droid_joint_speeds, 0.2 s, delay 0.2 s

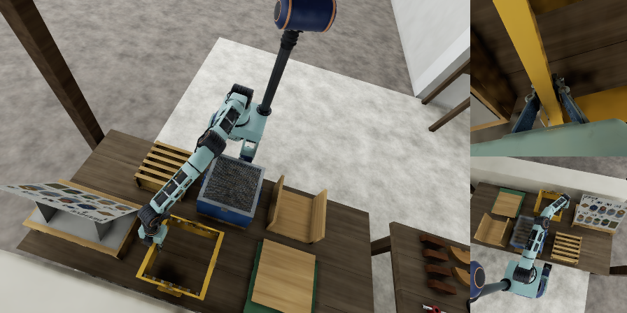R joints 2 79 -34 40 -136 -58 151, 754 -149 90, 20 4 -98, 0 100 4, 20. Torso joints 361. Base. Camera 912 96 1228, -55 -3 -83, -27 95 15

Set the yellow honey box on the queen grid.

[-0.03, -0.12, 0.00, 0.12, 0.01, -0.04, -0.03, 1.00, 0.000, 0.000, 0.000, 0.00]
